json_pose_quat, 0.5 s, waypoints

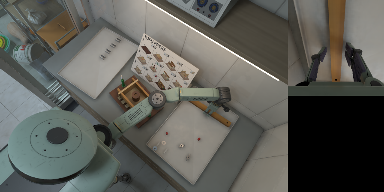R 823 -350 36, 0 -1 -100, -100 -4 0, 56. Base. Camera 234 -267 1212, 31 24 -92, 63 -77 1
{"arm": {"position": [0.823, -0.350, 0.036], "rotation": [0.002, 0.721, -0.692, 0.003], "gripper": 0.056}, "base": [0.000, 0.000, 0.000]}

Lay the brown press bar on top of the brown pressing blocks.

{"arm": {"position": [0.823, -0.350, 0.026], "gripper": 0.027}}
